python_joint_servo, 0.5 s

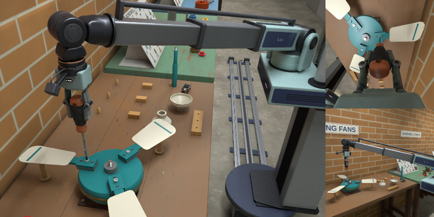R joints -44 102 273 273 0 -102 140, 754 689 1154, 1 0 -100, 100 -9 1, 34. Torso joints 683. Base. Camera 449 1321 1601, 11 -83 -54, -99 -14 2
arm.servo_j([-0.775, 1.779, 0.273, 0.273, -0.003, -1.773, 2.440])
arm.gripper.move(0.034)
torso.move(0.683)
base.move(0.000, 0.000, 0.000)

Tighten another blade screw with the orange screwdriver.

arm.servo_j([-0.774, 1.777, 0.274, 0.274, -0.001, -1.774, 2.936])
arm.gripper.move(0.025)
